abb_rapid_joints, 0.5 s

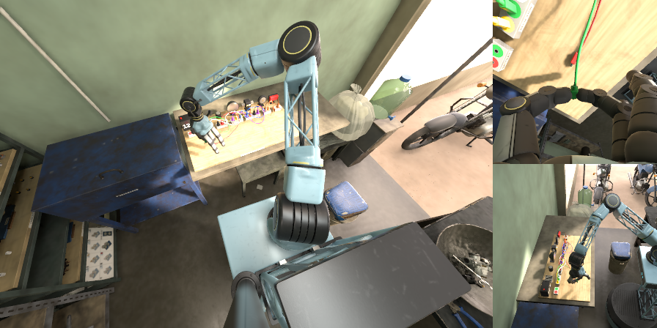R joints 26 59 65 108 116 -62 29, 652 197 107, -2 -3 -100, -78 -63 3, 6, tips 0 -17 157, 30 95 176, 0 12 160, -30 95 176. Torso joints 559. Camera 3 181 855, 49 -17 -86, -33 -94 0
MoveAbsJ [26.4,59.5,65.5,108.4,115.6,-62.2,29.1], vmax, fine, tool0;
g_MoveTo 5.7;
Set_thumb [0.0,-17.0,157.0];
Set_index [30.3,94.7,176.2];
Set_middle [0.0,12.0,160.0];
Set_ring [-30.3,95.0,176.0];
Set_torso [559.2];

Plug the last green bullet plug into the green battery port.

MoveAbsJ [8.3,60.7,58.1,97.2,96.6,-79.0,41.3], vmax, fine, tool0;
g_MoveTo 0.0;
Set_thumb [0.0,0.3,146.9];
Set_index [30.3,94.6,176.3];
Set_middle [0.0,-16.1,139.9];
Set_ring [-30.3,94.3,176.3];
Set_torso [560.2];
